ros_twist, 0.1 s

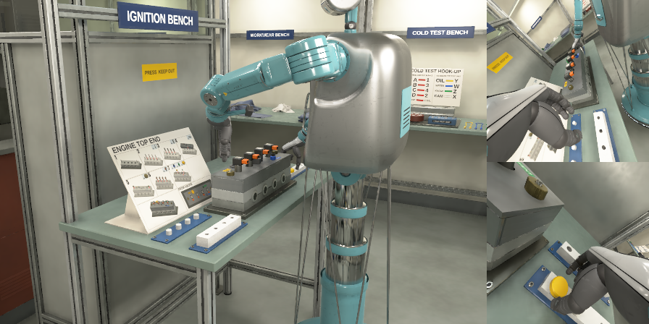R 358 -323 52, 0 0 -100, 100 0 0, 35, tips 15 12 125, 15 82 125, 6 44 74. L 270 397 265, 0 0 -100, -50 87 0, 32, tips 16 -23 124, 24 -70 125, 6 -70 125. Base. Camera -383 1492 572, 46 -85 -25, -88 -47 0

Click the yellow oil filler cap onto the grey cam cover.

right_twist: {linear: {x: -0.002, y: 0.000, z: -0.021}, angular: {x: 0.00, y: 0.00, z: 0.00}}
right_gripper: {position: 0.036}
right_thumb: {thumb_x: 0.000, thumb_y: 0.000, thumb_z: 0.000}
right_index: {index_x: 0.000, index_y: 0.000, index_z: 0.000}
right_middle: {middle_x: 0.000, middle_y: 0.000, middle_z: 0.000}
left_twist: {linear: {x: 0.000, y: 0.000, z: 0.000}, angular: {x: 0.00, y: 0.00, z: 0.00}}
left_gripper: {position: 0.032}
left_thumb: {thumb_x: 0.000, thumb_y: 0.000, thumb_z: 0.000}
left_index: {index_x: 0.000, index_y: 0.000, index_z: 0.000}
left_middle: {middle_x: 0.000, middle_y: 0.000, middle_z: 0.000}
cmd_vel: {linear: {x: 0.000, y: 0.000}, angular: {z: 0.00}}
